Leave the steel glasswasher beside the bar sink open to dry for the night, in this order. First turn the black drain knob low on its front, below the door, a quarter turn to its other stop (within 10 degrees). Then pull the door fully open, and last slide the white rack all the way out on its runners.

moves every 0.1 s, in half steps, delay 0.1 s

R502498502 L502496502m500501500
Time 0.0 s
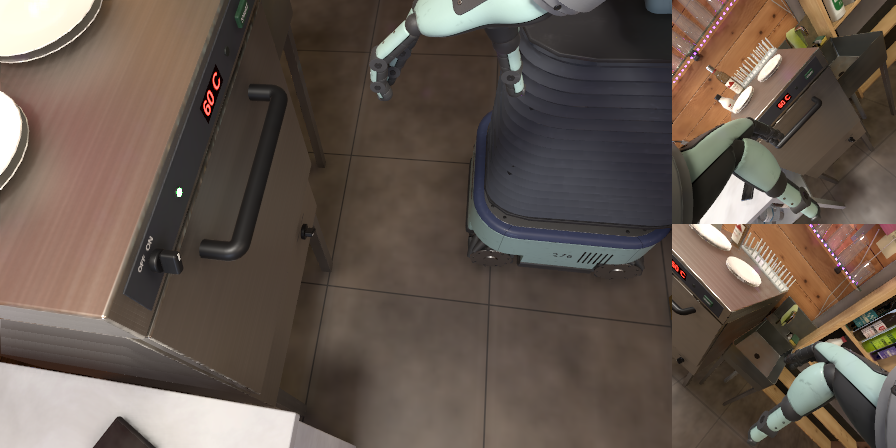C563 R511557423500600500401500517081t513490603i518589604m503590605e541525493 L513581318500600500599500483081t513510603i518411604m503410605e591577287

L496508504496502500500t500494501i500506501m500506500
L488528505492508499500t500489501i500511501m500512500
L477550508486512501500t500489501i500512501m500512500
L469566511480516500500t500488500i500511500m500512500
L465578513478520500500t500495500i500502500m500501500
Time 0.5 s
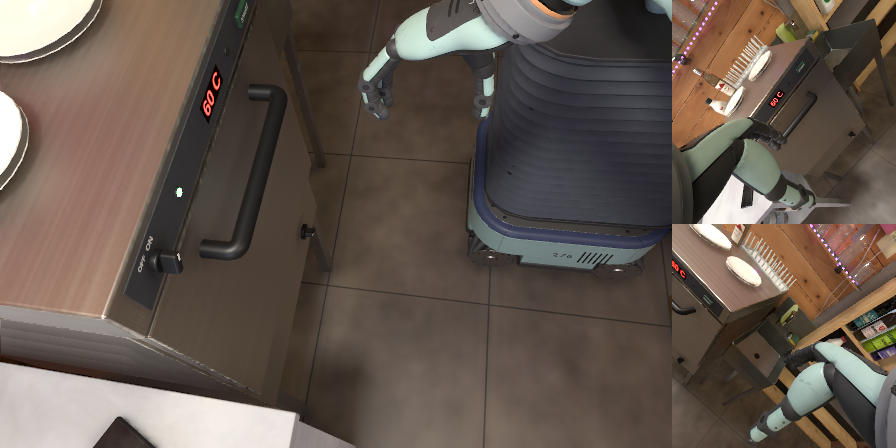C563 R511557423500600500401500517081t513490603i518589604m503590605e541525493 L508589318500600492597498477065t513500605i518423606m503422605e589579287

R504496502 L463586515476522502500t500483500i500510500m500505500
L462590517476524502500t500497500i500503500m500504500
L464590519476526504500t500491500i500506500
L466592519476528504500t500504500i500499500
L468592519478528504500
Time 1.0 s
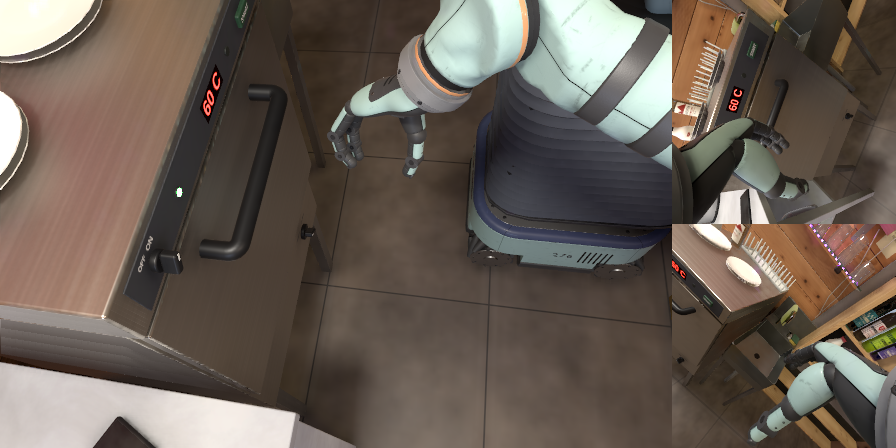C563 R511557423500600500401500517081t513490603i518589604m503590605e541525493 L497615322495595470590491457046t513488605i518431606m504429605e582583286

L470590519477528506500
L474588522477530508500
L478586522479530508500
L482584522481530508500
L484584523483530511500
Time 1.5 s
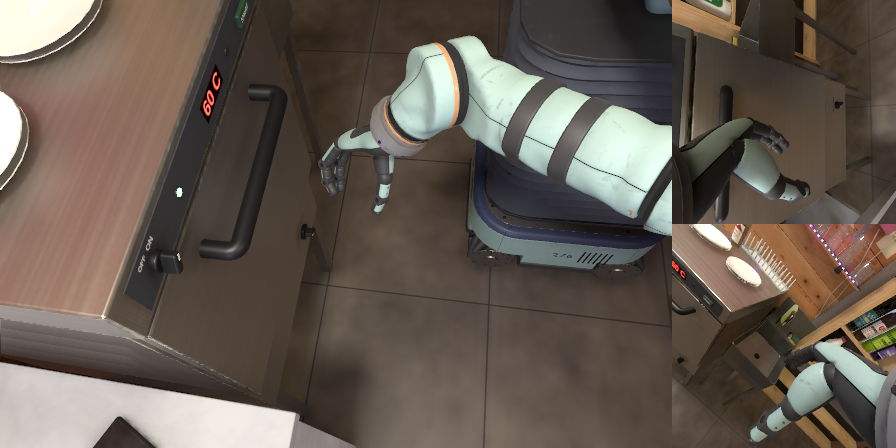C563 R511557423500600500401500517081t513490603i518589604m503590605e541525493 L489640327479586454575484436050t513492605i518429606m504429605e572583286

L486582525483530511500
L490578523483530511500e443510509
Re498502500 L492576521485532511500e470556503
L494574524485532511500
L498576526485532511500
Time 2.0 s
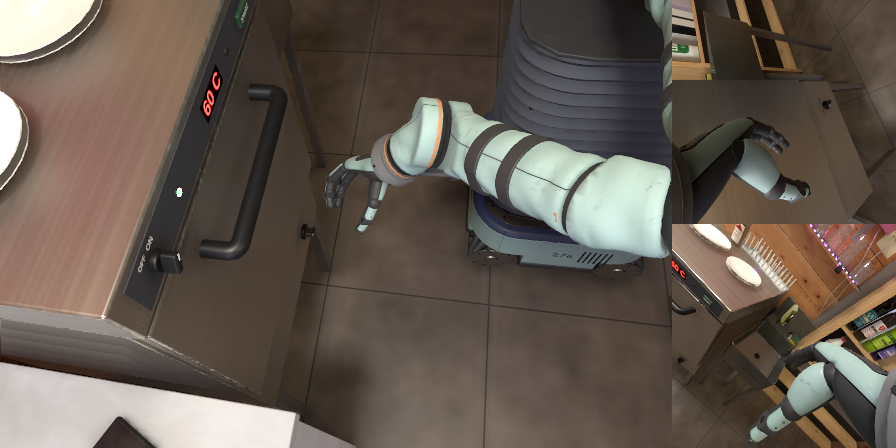C563 R511557423500600500401500517081t513490603i518589604m503590605e541525493 L484663333457575450556479420050t513492605i518429606m504429605e560587288

L498574526487532511500
L498572526487530511500
L500572526487530513500
L502572526487532513500
L502572526487532513500
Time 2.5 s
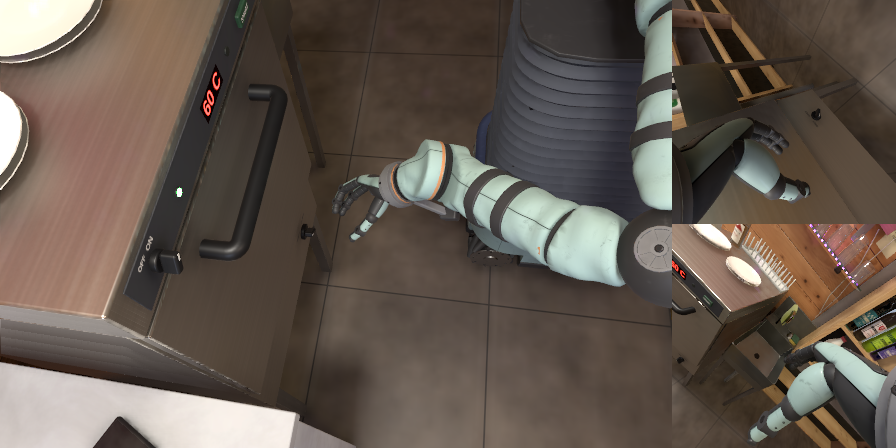C563 R511557423500600500401500517081t513490603i518589604m503590605e541525493 L482683340435562457533472410050t513492605i518429606m504429605e562611291

L500570526487530515500
L500568526487530515500
L500568526487530513500
L498568526487532515500
L498568524487532515500
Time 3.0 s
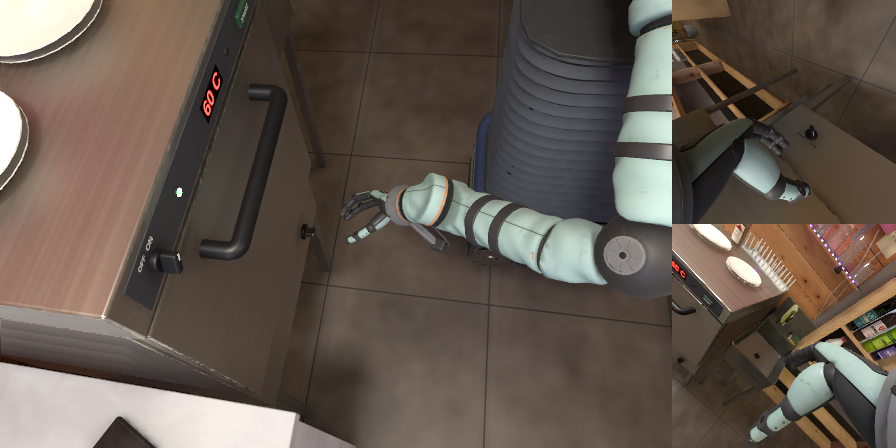C563 R511557423500600500401500517081t513490603i518589604m503590605e541525493 L481703348417548472510463408050t513492605i518429606m504429605e564629299

L496566524487530515500
L492564525487530515500
L488562525487530515500
L484560525487530515500
L478554522487528513500
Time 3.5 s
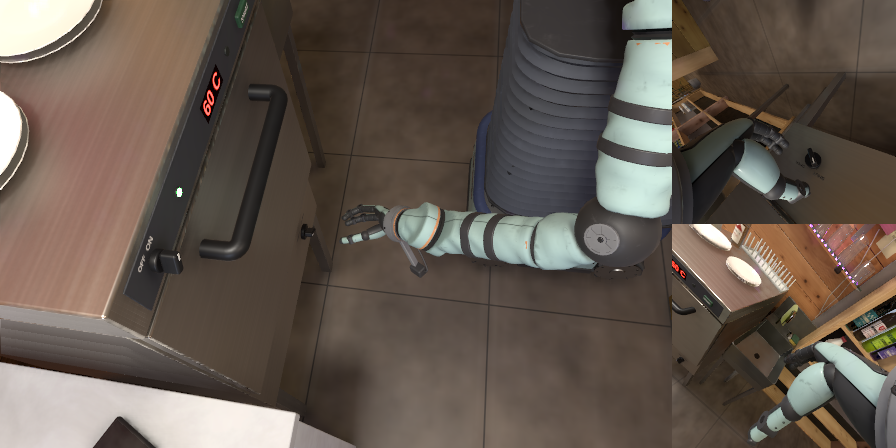C563 R511557423500600500401500517081t513490603i518589604m503590605e541525493 L477722355405532494490452413050t513492605i518429606m504429605e567646314

L472546520487526511500
L470530515489520509500
L473516512491512507500
L481506506494506503500
hold
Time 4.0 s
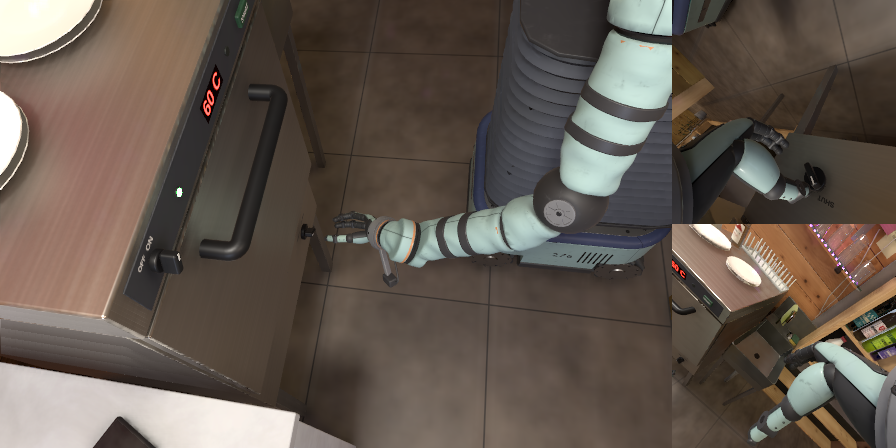C563 R511557423500600500401500517081t513490603i518589604m503590605e541525493 L470732360403523509479442421050t513492605i518429606m504429605e560655330

hold
L502496498500500500500
L502496500
hold
hold
L502494500
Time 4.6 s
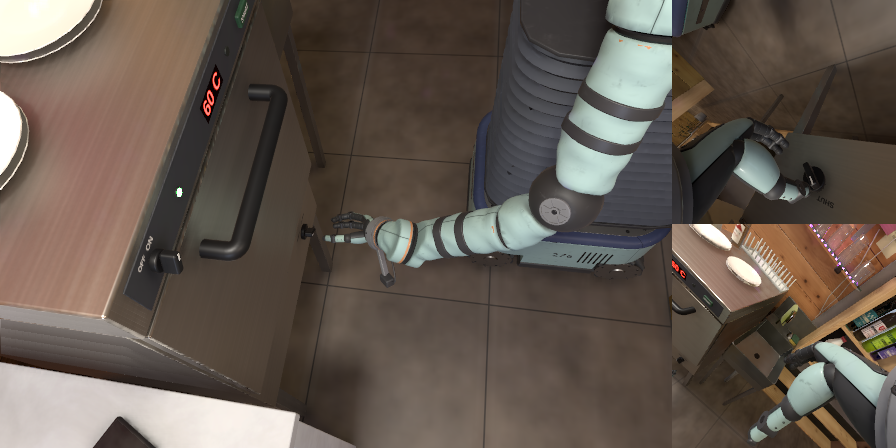C563 R511557423500600500401500517081t513490603i518589604m503590605e541525493 L469732360403523510478442422050t513492605i518429606m504429605e558655330

L502492500
hold
hold
L500496502t500501500i500499500
L490496503
L480498504t500492499i500505499m500503499
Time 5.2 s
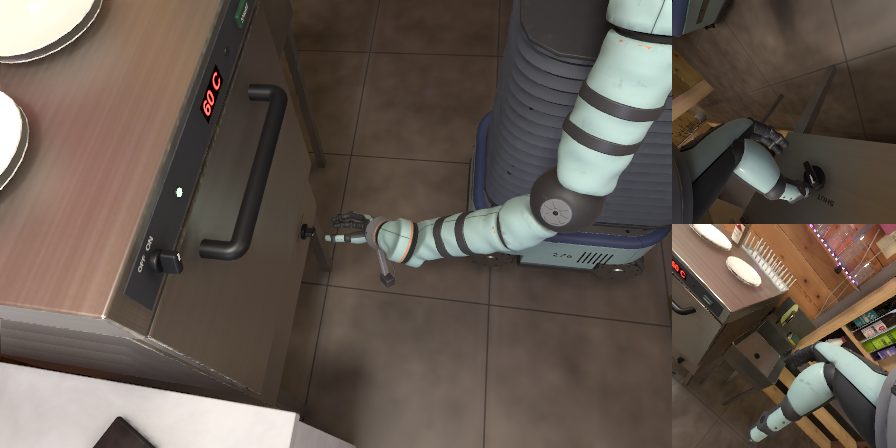C563 R511557423500600500401500517081t513490603i518589604m503590605e541525493 L469731360403523510478442422050t513492605i518429606m504429605e558655330

L472500503t500499500i500501500m500502500
L465500505t500496500i500503500m500503500
L468502503t500501500
L472500503i500501500m500501500
L478498504
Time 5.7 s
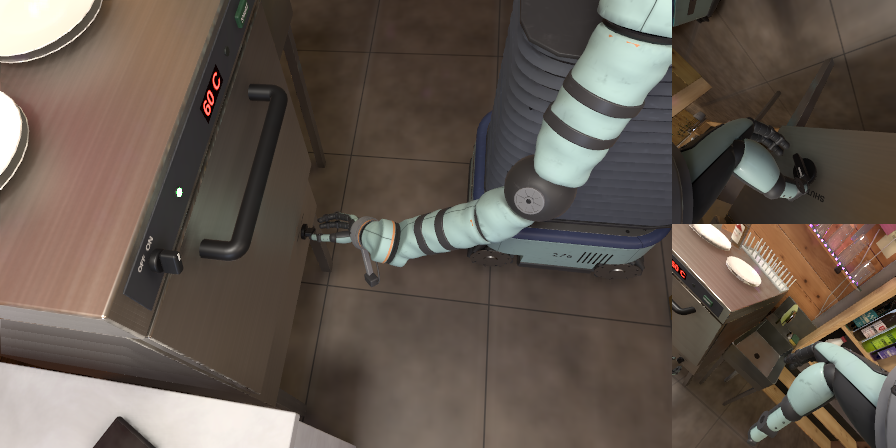C563 R511557423500600500401500517081t513490603i518589604m503590605e541525493 L461732361403523510478442422044t513489605i518432606m504432605e550655335

L484498503
hold
hold
hold
Lt500497500i500503500m500503500
Lt500492500i500508500m500508500
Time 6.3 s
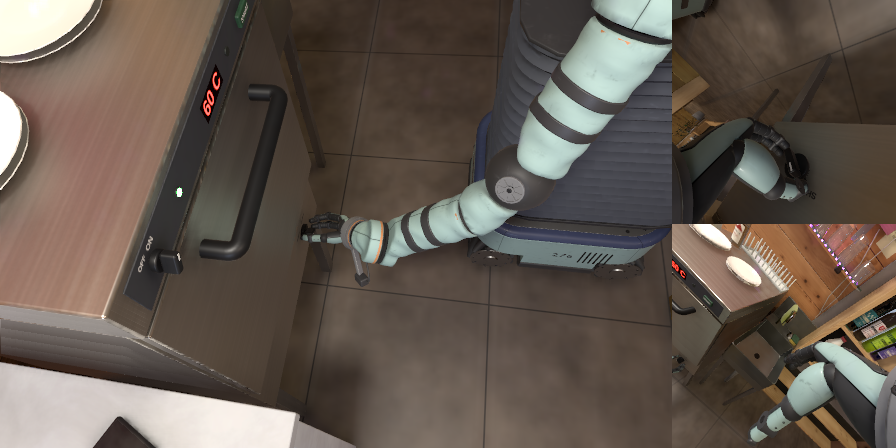C563 R511557423500600500401500517081t513490603i518589604m503590605e541525493 L457733361403523510478442422045t513489605i518432606m504432605e545654339

Lt500488500i500512500m500511500
Lt500496500i500503500m500501500
Lt501486497i500508498m500503499
Lt503474492i499515495m500505498
L500496502498500500500t504467487i499520493m500510497
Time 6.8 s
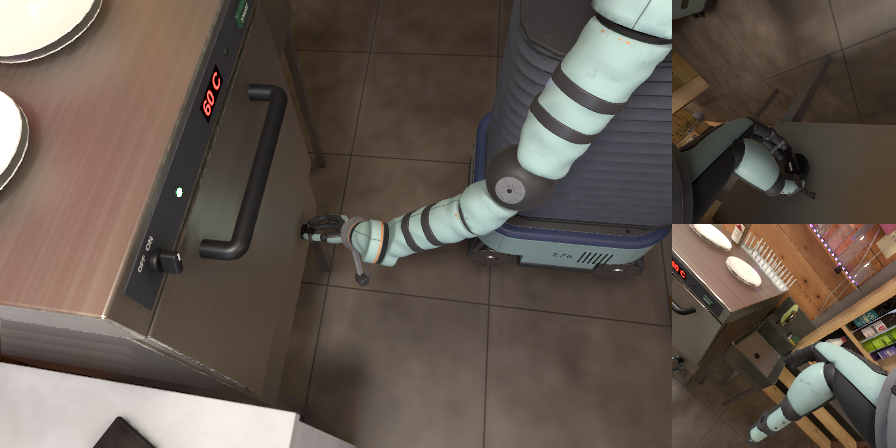C563 R511557423500600500401500517081t513490603i518589604m503590605e541525493 L457733361403523510478442422031t513483605i518440606m504439605e545654339

L502496502490500503500i499520493m500507497
L502496504483502507500t504467486i500524491m500508497
L502498504475504508500t504468487i500524492m500507498
L502498504469506509500t503470489i499522493m500502501
L502500502467506511500t501474491i498519494
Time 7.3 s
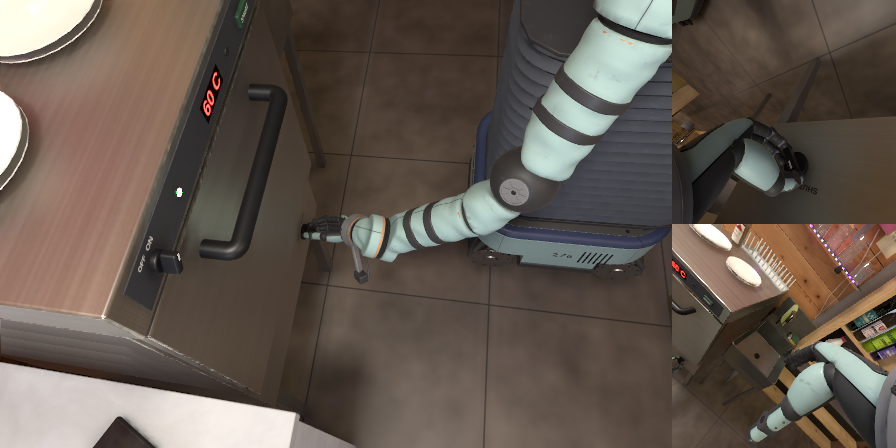C563 R511557423500600500401500517081t513490603i518589604m503590605e541525493 L457733361402520508480432430022t514480604i519440605m504451601e547654338

L502500502465506511500t501479494i499516496m500497502
L502498502463506511500t500482495i500514497m500497501
L502498502463508511500t500485496i500512497m500496501
L500498502465508509500t499487497i500510498m500496501
L500498502465508509500t499489497i500509498
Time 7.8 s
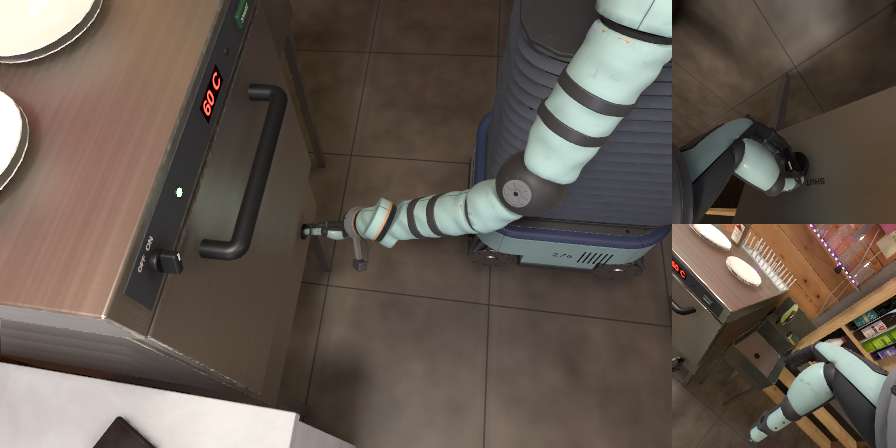C563 R511557423500600500401500517081t513490603i518589604m503590605e541525493 L457733361401513509484411456024t514481604i518440605m503448603e548654336

L500496502463508509500t498486497i500510498
L500496502463508509500t499481495i499513497m500501500
L500496500463508509500t499476493i499517495m500503499
L502496500463506507500t499476492i499518495m500504499
L502496500463506507500
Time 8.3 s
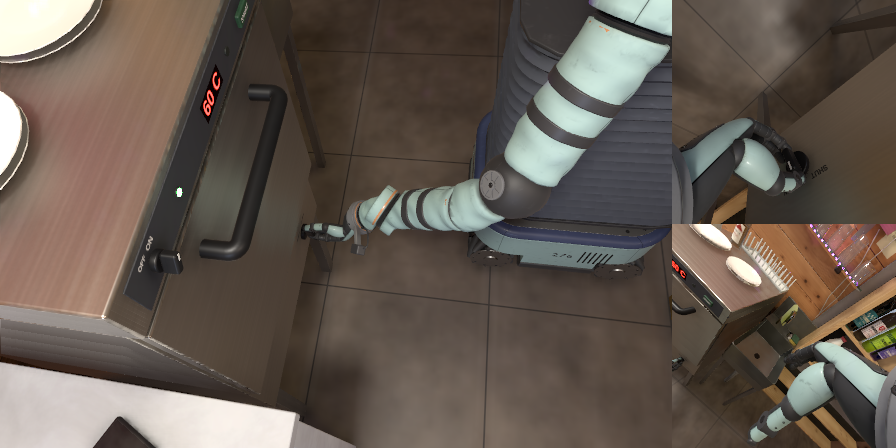C563 R511557423500600500401500517081t513490603i518589604m503590605e541525493 L457733361401509513490401489025t514480604i517440605m503446604e541651334

L500498500465508507500t499478493i500518495m500501500
L500498500465508505500t499480494i500517496m500499500
L502496500463508505500t499481494i500515496
L500496500463508505500t499483495i500514496m500498500
L500496500463508505500t499485496i500513497
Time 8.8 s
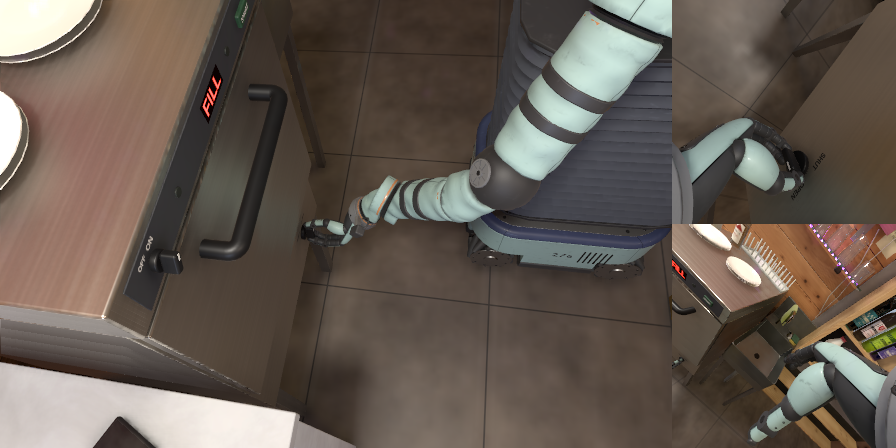C563 R511557423500600500401500517081t513490603i518589604m503590605e541525493 L457734361402508517496403522024t513480604i518439606m503448603e539651338

L502496500463506505500t499486496i500512497
L500496500464506503500t499485496i499514497
L500494500464506503500t499484496
L502494500464506503500t499482495i500516496
L502496500468506503500t500480494i500518495m500501500
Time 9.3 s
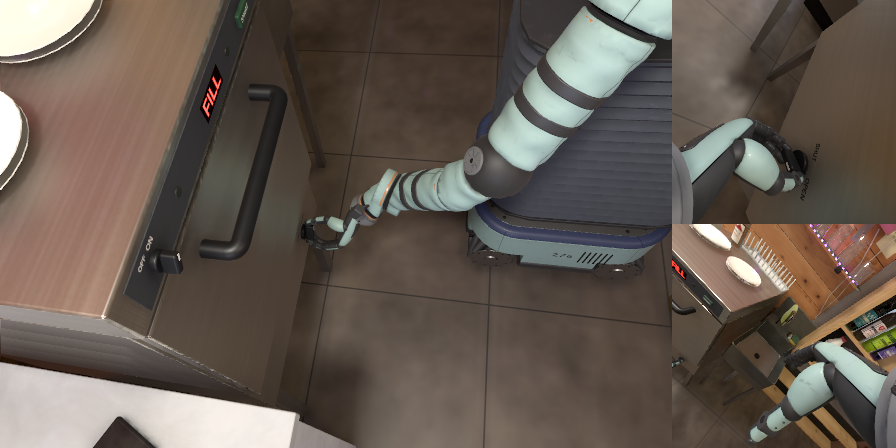C563 R511557423500600500401500517081t513490603i518589604m503590605e541525492 L457734361403511520501416554025t513480604i517439606m503447603e538652344

L500496500472506501500
L502494500476504500500t501480494i499519495m500502500
L502494500482502500500
Li500517496
L500494500496500502500t498481495
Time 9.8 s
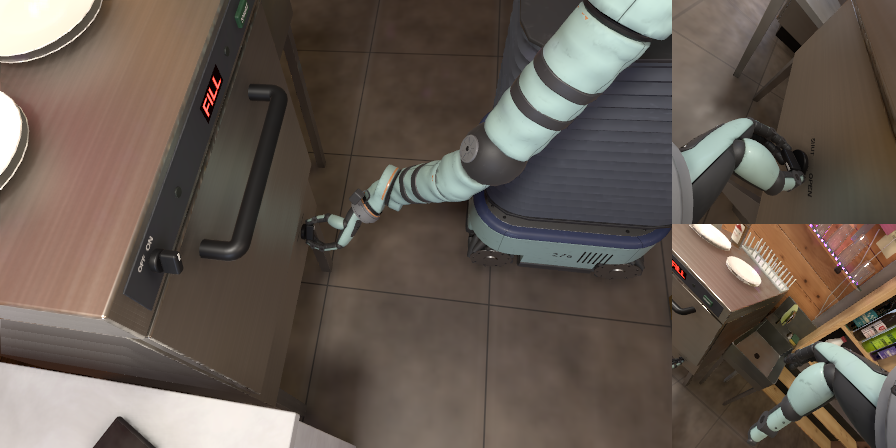C563 R511557423500600500401500517081t513490603i518589604m503590605e541525493 L457734361403516521504432573023t514480604i517439606m503448603e537653349

Lt498482495i500516496
Lt498483495
Lt498487497i500512498
Lt499496499i500504499
Lt500501500i500499500m500499500
Lt500501500i500499500m500498500
Lt500502500i500498500m500497500
Lt500502500i500498500m500497500
Lt500505500i500495500m500491501
Lt499506500m500486502
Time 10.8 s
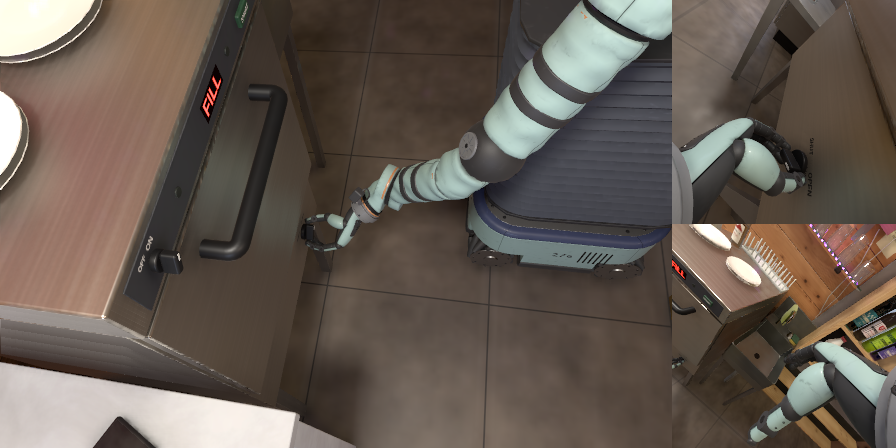C563 R511557423500600500401500517081t513490603i518589604m503590605e541525493 L457734361403516521505433574029t514482605i517436606m503447603e537653350

Li500498500m500485502
Lt499502500i500501499m500489501
L506496501t499501500m500497501
L518494498m500502500
L533488491502502502500
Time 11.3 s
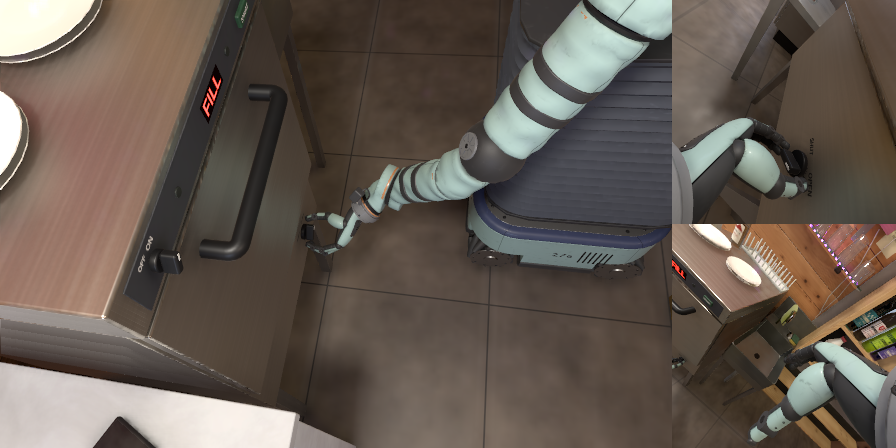C563 R511557423500600500401500517081t513490603i518589604m503590605e541525492 L457734361403516521505433574043t513488605i517433605m503430605e537654350

L546474478505504507500
L551460468509506511500
L542440460515510515500
L526422452520514520500
L513412449524514522500
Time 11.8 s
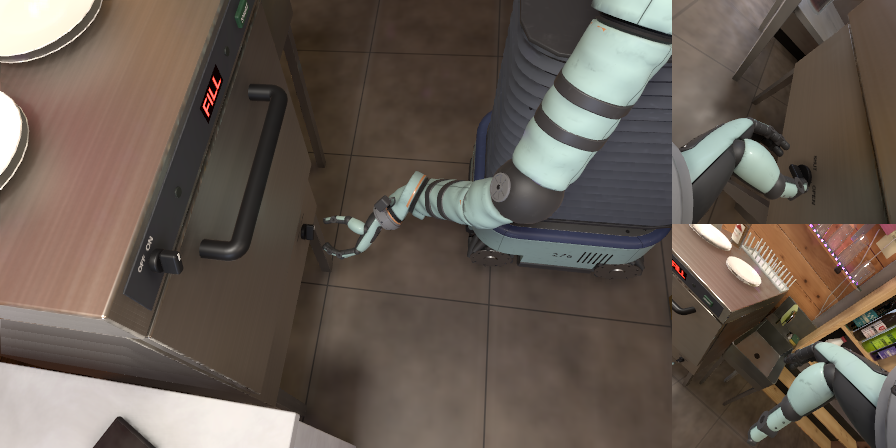C563 R511557423500600500401500517081t513490603i518589604m503590605e541525493 L468725354404508526513429569042t513488605i517434605m503433605e546651329

L503408448524514522500
L500406452524514520500
L498404456525514516500
L500400458523512510500
L501398462522510506500e503414442
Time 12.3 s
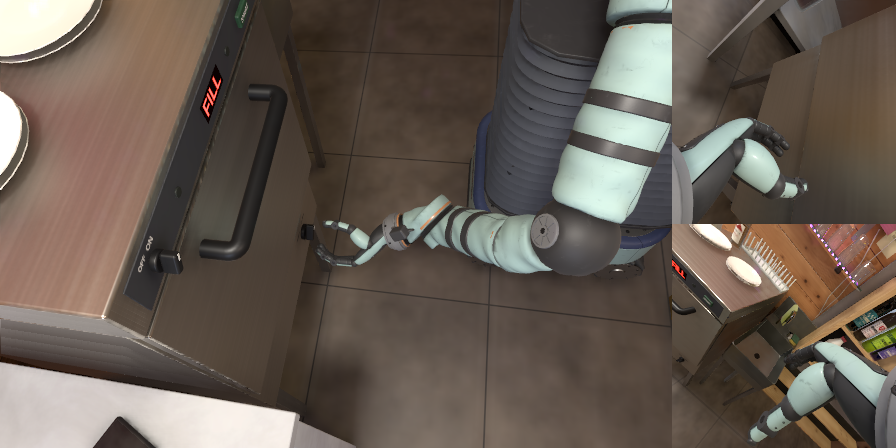C563 R511557423500600500401500517081t513490603i518589604m503590605e541525493 L470700341408484536533419549042t513488605i517434605m503433605e551634306

L505398464522508502500e501408448
L507396466520506500500e504402454
L511396471518506496500e504394460
L512394473519504492500
L512394477517502489500
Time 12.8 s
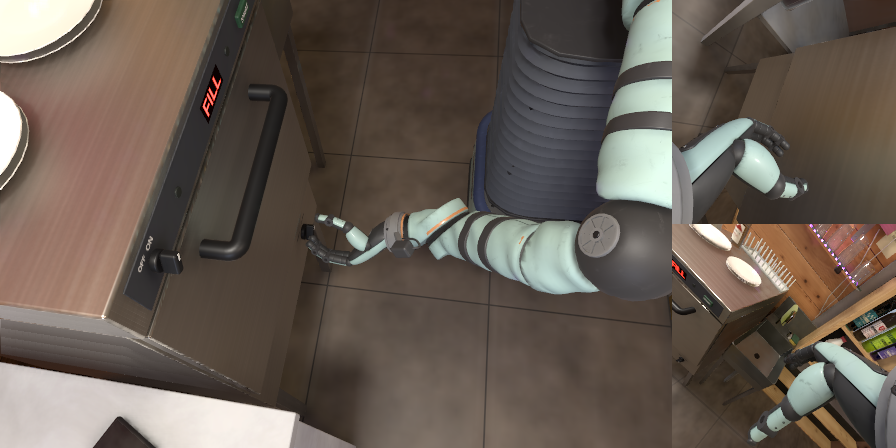C563 R511557423500600500401500517081t513490603i518589604m503590605e541525493 L471673332410477538535411530042t513488605i517434605m503433605e553607292

L512392479517502489500
L510392479517502487500
L506392482517500486500
L495394488518500484500
L485398493517500486500
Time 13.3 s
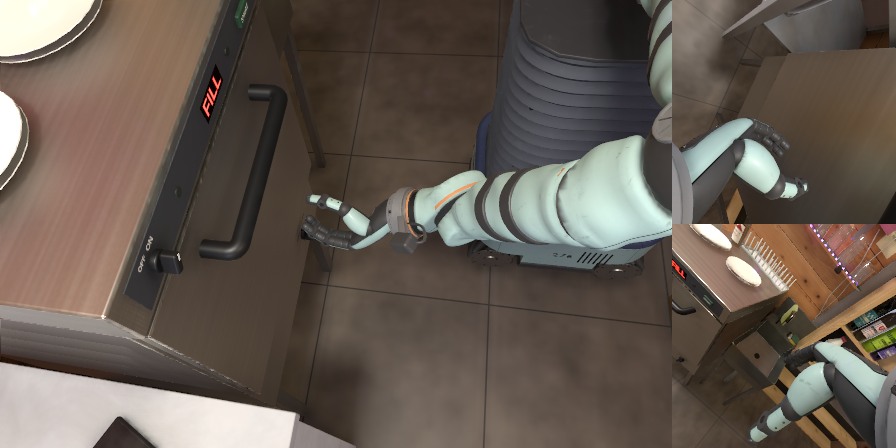C563 R511557423500600500401500517081t513490603i518589604m503590605e541525493 L474645325408483536523404514042t513488605i517434605m503433605e551568293

L470410501515500487500e511420537
L459428508513500489500e512460519
L455450510510500495500
R502498500 L455468512506500499500t500497500i500502500m500503500
L463480513504500498500t500495500i500504500m500505500
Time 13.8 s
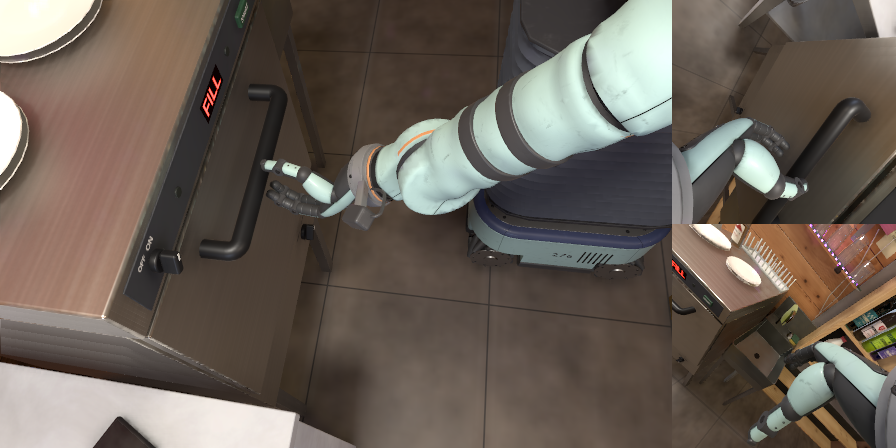C563 R511557423500600500401500517081t513490603i518589604m503590605e541525493 L465624326407489534511401501042t513488605i517434605m503433605e553548302

L473488512t500495500i500505500
L487492507t500495500i500504500m500505500
Lt500499500i500500501m501500500
Lt500492499i500504500m500503500
Lt500498500i500501500
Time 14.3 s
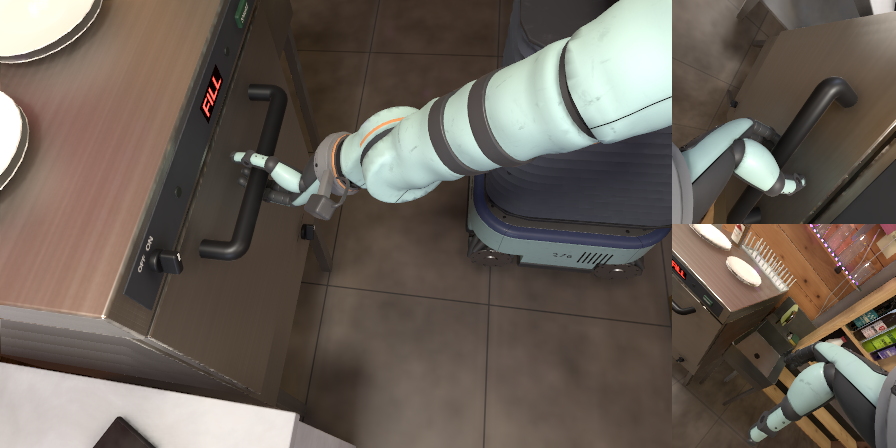C563 R511557423500600500401500517081t513490603i518589604m503590605e541525493 L458622328407490534510401499031t513483605i517438605m503439605e551550301

Lt500494500i500507500m500508500
Lt500491500i500511500m500511500
Lt501491498i500506499m500502499
Lt499500500i500502500m500501500
Lt500498500i500503500m500503500
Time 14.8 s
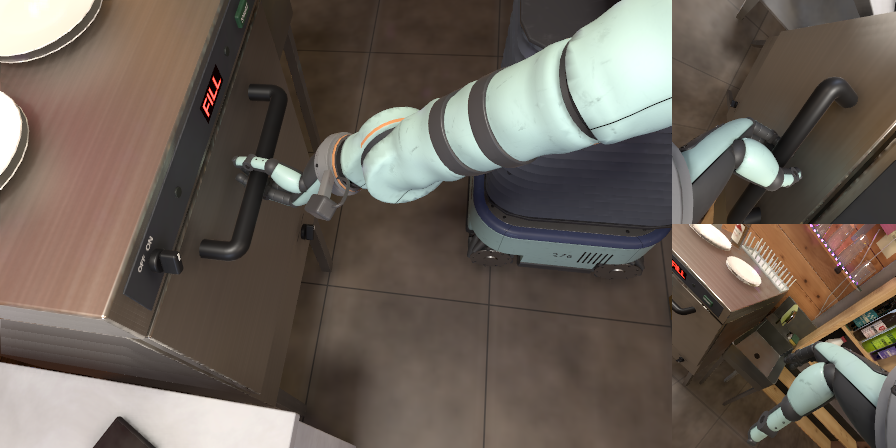C563 R511557423500600500401500517081t513490603i518589604m503590605e541525493 L458622328407490534511401499012t513473604i517448605m504448605e551550301

Lt500494498i500506498m500504499
Lt502479492i500515494m500508497
Lt500499500i500501500m500502500
Lt500496499i500502500m500502500
Lt501488495i499507497m500503499
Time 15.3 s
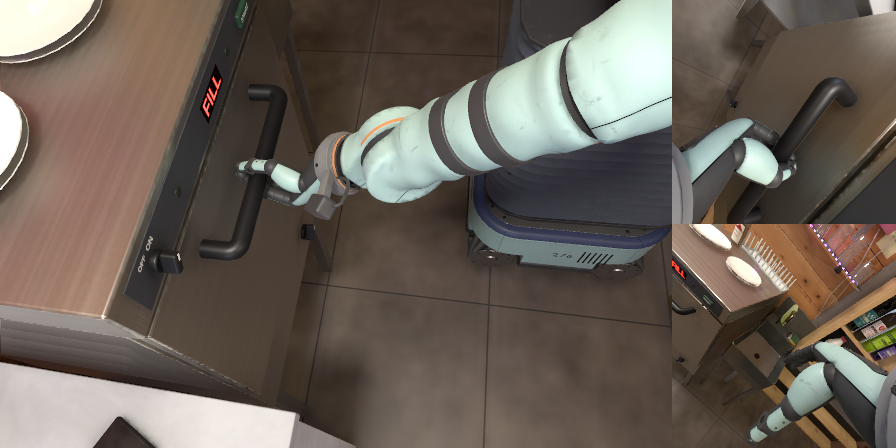C563 R511557423500600500401500517081t513490603i518589604m503590605e541525493 L458622328407490534511401499000t513465602i518455603m503453603e551550301

Lt502484492i499511495m500505497
Lt502487495i499508497m500504499
Lt501490496i500506498m500501500
Lt501492497
Lt501493498i500506499
Lt501496499i500503499m500499501
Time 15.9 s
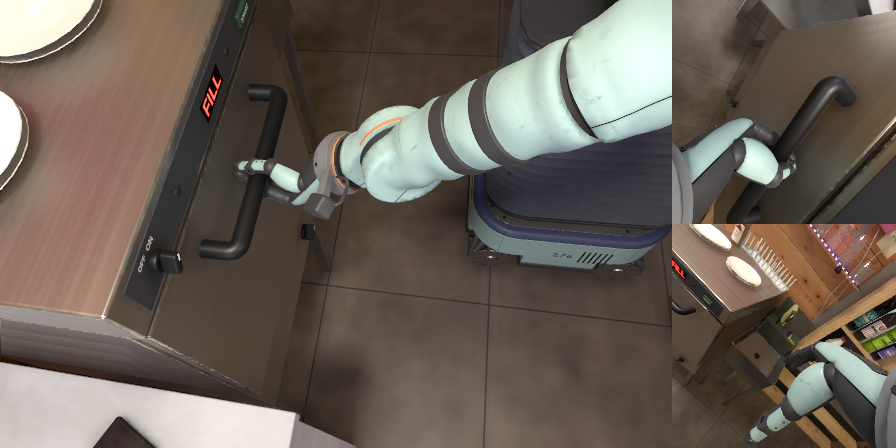C563 R511557423500600500401500517081t513490603i518589604m503590605e541525493 L458622328407490534511401499000t513465602i518455604m503456603e551550301

L506498501t500499500i500502499m500498501
L514500499502500502500t500500501i500501500m500497502
L526502496502500504500t500501501i500499501
L539504493501500506500i500499501m500498501
L549506492501500506500t500498499
L561510491501500506500t500497499m500503499
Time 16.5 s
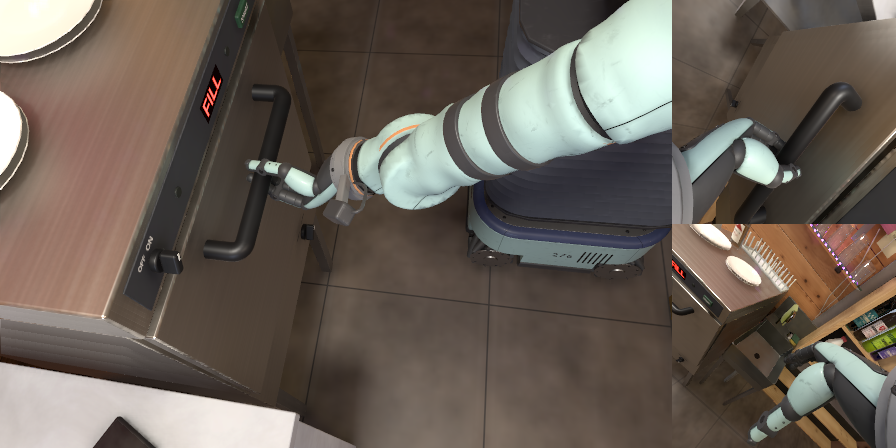C563 R510557423500600500401500517081t513490603i518589604m503590605e541525493 L462623327407486534514401498010t513473605i518451606m503450606e553549301

L569514490501500508500t500496499
L577522489501498510500t500497499i500501499m500502498
L581530487501498510500t500498499i500500499m500501498
L586538486501498510500m500500498
L590546486503498512500
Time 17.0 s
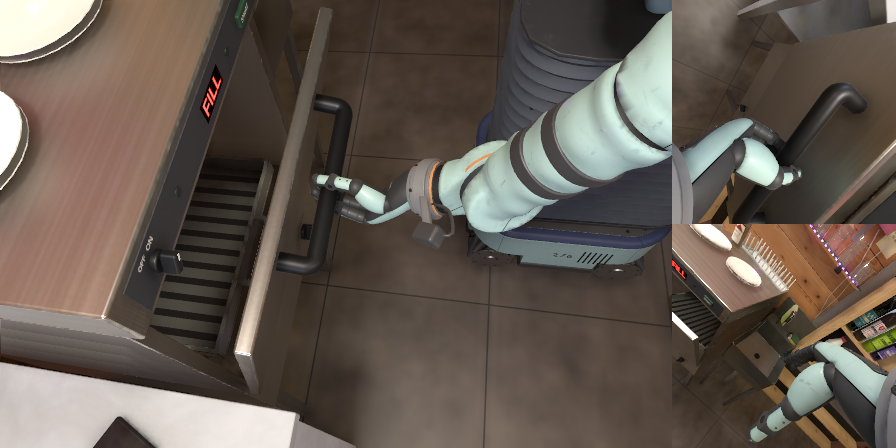C563 R511557423500600500401500517081t513490603i518589604m503590605e541525493 L482629324408478533522403497009t513473605i518452605m503451605e555548301

L587552488503498512500
L583558487503498510500
L577562489503498510500t500501500i500498500m500498501
L573566491501498510500
L567570490501498508500
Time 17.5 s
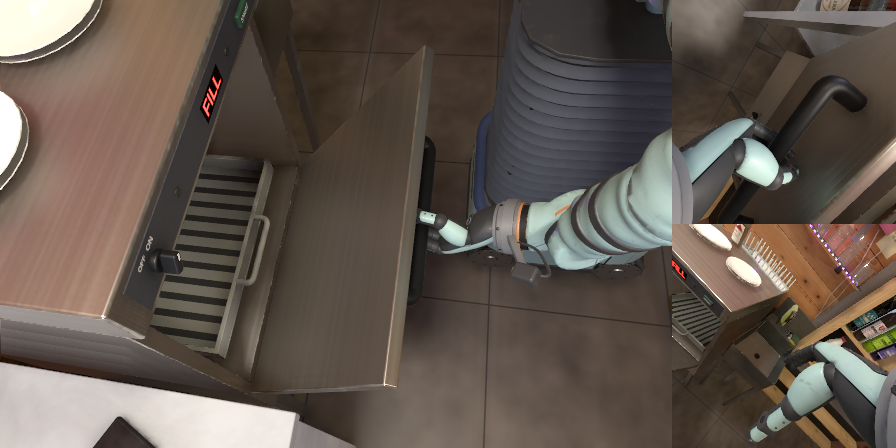C563 R511557423500600500401500517081t513490603i518589604m503590605e541525493 L505645320410468530532405494008t513471603i518451605m503450604e554564293

L561576491501496508500t500502501
L555580493503496508500
L549582494503496506500t501504502
L543586496502496504500
L537588495502496504500t501507502
